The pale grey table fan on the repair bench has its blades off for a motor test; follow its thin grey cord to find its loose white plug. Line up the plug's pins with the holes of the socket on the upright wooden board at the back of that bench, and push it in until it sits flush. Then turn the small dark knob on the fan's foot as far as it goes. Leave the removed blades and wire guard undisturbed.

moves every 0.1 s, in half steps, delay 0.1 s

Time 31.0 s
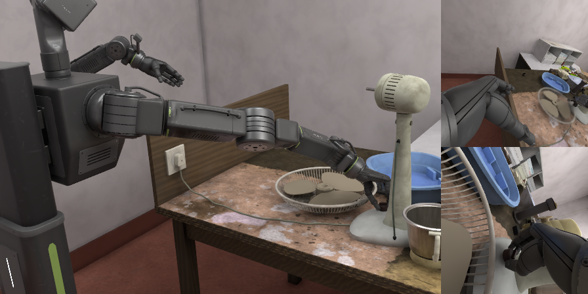C519 R601652550518591463598483505016t510523604i518552606m504551604r491536547l481535542e514585525 L453571639556560443440483422080t513510603i518411604m503411605r489410602l476412586e345573647

hold
hold
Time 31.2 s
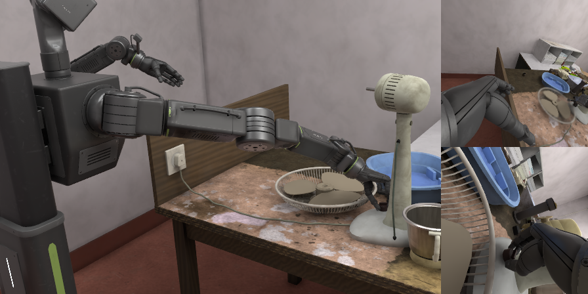C519 R601652550518591463598483505016t510523604i518552606m504551604r491536547l481535542e514585525 L453571639556560443440483422080t513510603i518411604m503411605r489410602l476412586e345573647

hold
hold
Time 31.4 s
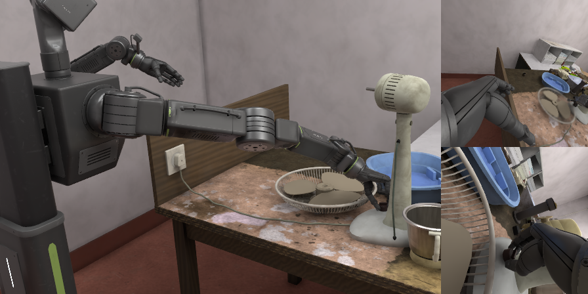C519 R601652550518591463598483505016t510523604i518552606m504551604r491536547l481535542e514585525 L453571639556560443440483422080t513510603i518411604m503411605r489410602l476412586e345573647

hold
hold
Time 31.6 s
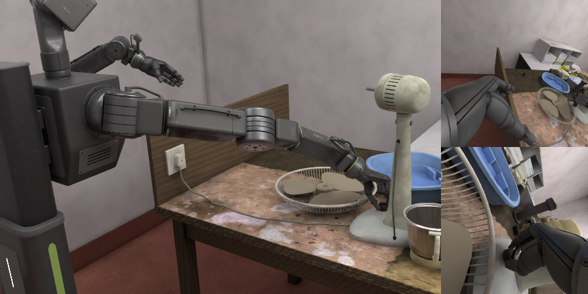C519 R601652550518591463598483505016t510523604i518552606m504551604r491536547l481535542e514585525 L453571639556560443440483422080t513510603i518411604m503411605r489410602l476412586e345573647

hold
hold
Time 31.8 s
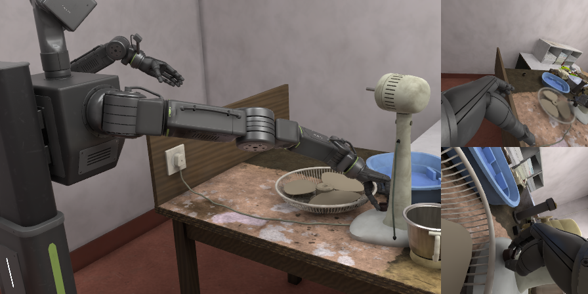C519 R601652550518591463598483505016t510523604i518552606m504551604r491536547l481535542e514585525 L453571639556560443440483422080t513510603i518411604m503411605r489410602l476412586e345573647

hold
hold
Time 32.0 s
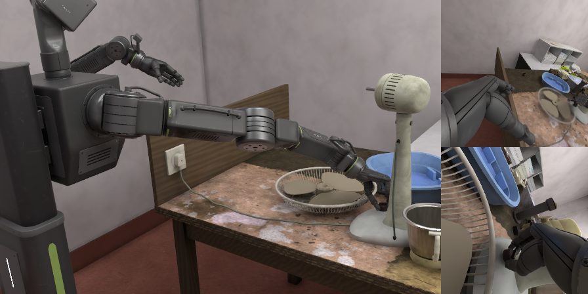C519 R601652550518591463598483505016t510523604i518552606m504551604r491536547l481535542e514585525 L453571639556560443440483422080t513510603i518411604m503411605r489410602l476412586e345573647

hold
hold
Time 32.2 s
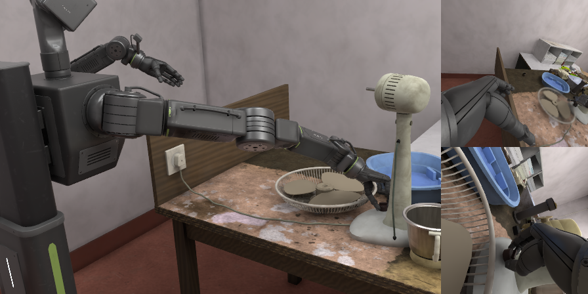C519 R601652550518591463598483505016t510523604i518552606m504551604r491536547l481535542e514585525 L453571639556560443440483422080t513510603i518411604m503411605r489410602l476412586e345573647

hold
hold
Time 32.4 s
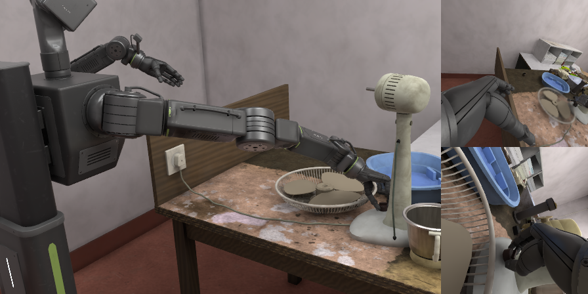C519 R601652550518591463598483505016t510523604i518552606m504551604r491536547l481535542e514585525 L453571639556560443440483422080t513510603i518411604m503411605r489410602l476412586e345573647

hold
hold
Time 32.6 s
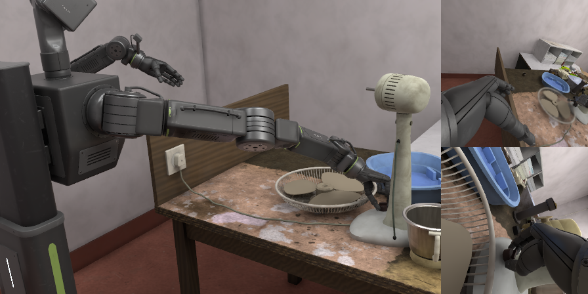C519 R601652550518591463598483505016t510523604i518552606m504551604r491536547l481535542e514585525 L453571639556560443440483422080t513510603i518411604m503411605r489410602l476412586e345573647

hold
hold
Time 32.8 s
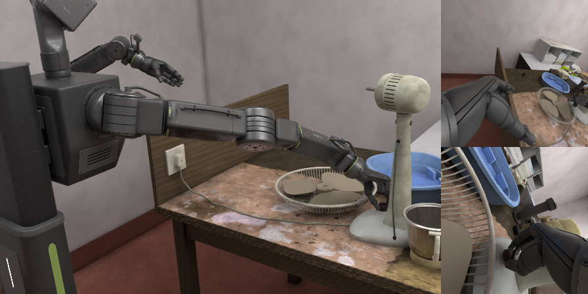C519 R601652550518591463598483505016t510523604i518552606m504551604r491536547l481535542e514585525 L453571639556560443440483422080t513510603i518411604m503411605r489410602l476412586e345573647

hold
hold
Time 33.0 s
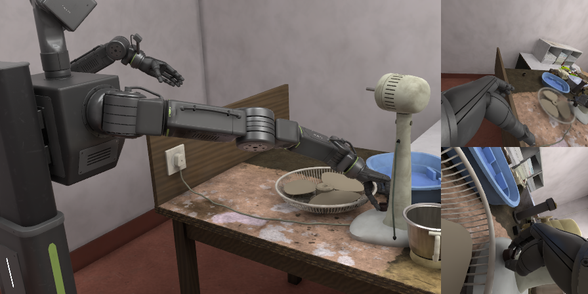C519 R601652550518591463598483505016t510523604i518552606m504551604r491536547l481535542e514585525 L453571639556560443440483422080t513510603i518411604m503411605r489410602l476412586e345573647

hold
hold
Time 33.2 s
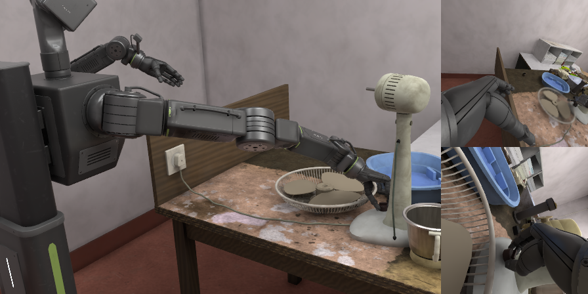C519 R601652550518591463598483505016t510523604i518552606m504551604r491536547l481535542e514585525 L453571639556560443440483422080t513510603i518411604m503411605r489410602l476412586e345573647

hold
hold
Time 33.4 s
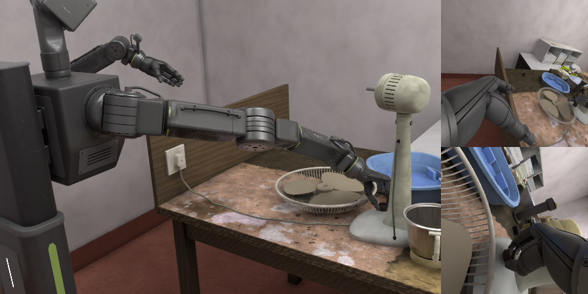C519 R601652550518591463598483505016t510523604i518552606m504551604r491536547l481535542e514585525 L453571639556560443440483422080t513510603i518411604m503411605r489410602l476412586e345573647

Rt513526490i499486494m500493497
Rt506510498i500494498m500497499
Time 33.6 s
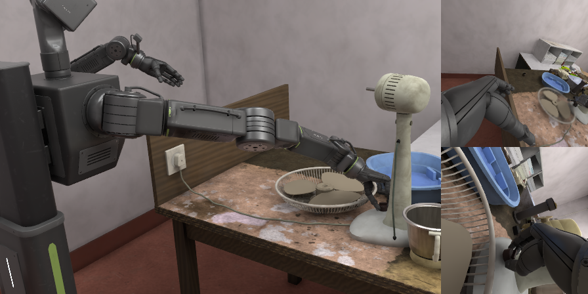C519 R601652550518591463598483505016t510523604i518552606m504551604r491536547l481535542e514585525 L453571639556560443440483422080t513510603i518411604m503411605r489410602l476412586e345573647

R499498502t500499500i500501500m500501500
Rt500499500i499501500m500501500
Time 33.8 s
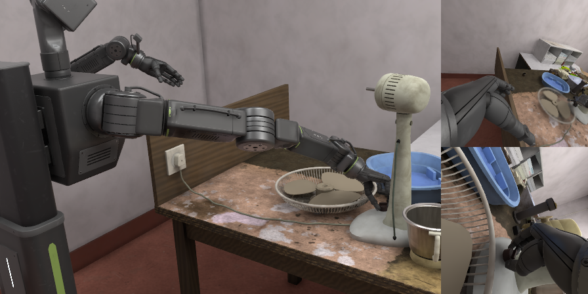C519 R601652550518591463598483504016t510522604i519552606m504551604r491536547l481535542e514585525 L453571639556560443440483422080t513510603i518411604m503411605r489410602l476412586e345573647

Rt501499500i499502500m500502500
Rt501499500i499502500m500502500
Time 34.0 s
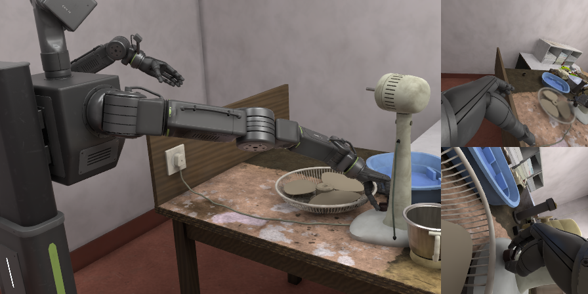C519 R601652550518591463598483504020t509520604i519553606m504552605r491536547l481535542e514585525 L453571640556560443440482422080t513510603i518411604m503411605r489410602l476412586e345573647

R498496499t502497500i500506500m500505500r500500501l500500501
Rt503491500i501511500m500511501r500500503l500499503
